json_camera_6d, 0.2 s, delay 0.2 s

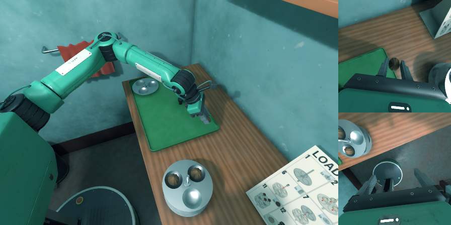R -45 296 281, 4 67 74, 16 73 -66, 110. L 163 23 715, 54 64 54, -23 73 -64, 33. Base. Camera 706, -4 -67 -74
{"right": {"position": [-0.045, 0.296, 0.281], "rotation": [0.987, -0.141, 0.077, 0.156, 0.731, -0.664], "gripper": 0.110}, "left": {"position": [0.163, 0.023, 0.715], "rotation": [0.808, -0.227, -0.544, -0.226, 0.733, -0.642], "gripper": 0.033}, "base": [0.000, 0.000, 0.000]}

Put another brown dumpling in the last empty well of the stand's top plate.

{"right": {"position": [-0.046, 0.296, 0.280], "rotation": [0.987, -0.142, 0.076, 0.156, 0.731, -0.664], "gripper": 0.110}, "left": {"position": [0.137, 0.058, 0.628], "rotation": [0.759, -0.126, -0.639, -0.391, 0.696, -0.602], "gripper": 0.031}, "base": [0.000, 0.000, 0.000]}
